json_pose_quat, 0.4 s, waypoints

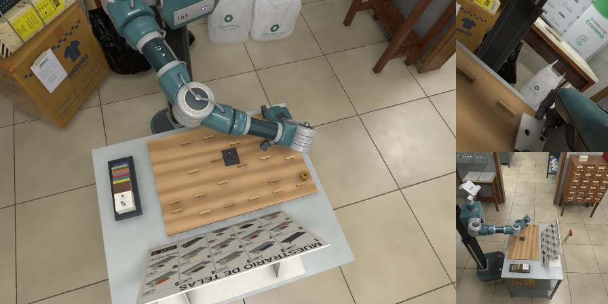R 424 114 13, -24 7 -97, -96 17 24, 29, tips 18 16 107, 16 77 108, 6 43 74, -10 40 66, -21 39 60. Base. Camera 799 -317 946, -35 25 -90, 53 85 3
{"arm": {"position": [0.424, 0.114, 0.013], "rotation": [0.069, 0.638, -0.760, -0.102], "gripper": 0.029, "thumb": [0.018, 0.016, 0.107], "index": [0.016, 0.077, 0.108], "middle": [0.006, 0.043, 0.074], "ring": [-0.010, 0.040, 0.066], "little": [-0.021, 0.039, 0.060]}, "base": [0.000, 0.000, 0.000]}

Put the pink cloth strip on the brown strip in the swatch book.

{"arm": {"position": [0.423, 0.114, 0.023], "rotation": [0.071, 0.639, -0.759, -0.104], "gripper": 0.013, "thumb": [0.017, 0.022, 0.106], "index": [0.017, 0.070, 0.106], "middle": [0.006, 0.043, 0.070], "ring": [-0.010, 0.040, 0.062], "little": [-0.020, 0.039, 0.056]}}
